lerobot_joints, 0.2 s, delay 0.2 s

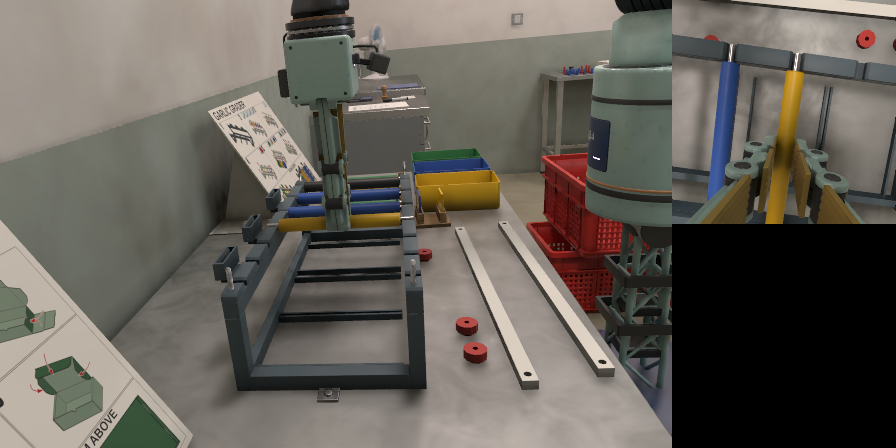R joints -41 52 87 0 41 41, 693 577 140, -1 0 -100, 0 100 0, 19. Torso joints 235. Base. Camera 599 1302 372, 13 -94 -32, -99 -10 -9
{"j1.pos": -41.0, "j2.pos": 52.1, "j3.pos": 87.2, "j4.pos": 0.1, "j5.pos": 41.0, "j6.pos": 41.0, "grip.pos": 11, "t1.pos": 235.0, "forward.pos": 0.0, "left.pos": 0.0, "turn_left.pos": 0.0}

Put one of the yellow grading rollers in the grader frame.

{"j1.pos": -41.0, "j2.pos": 52.4, "j3.pos": 87.2, "j4.pos": 0.1, "j5.pos": 40.7, "j6.pos": 41.0, "grip.pos": 18, "t1.pos": 235.1, "forward.pos": -0.1, "left.pos": 0.0, "turn_left.pos": 0.0}
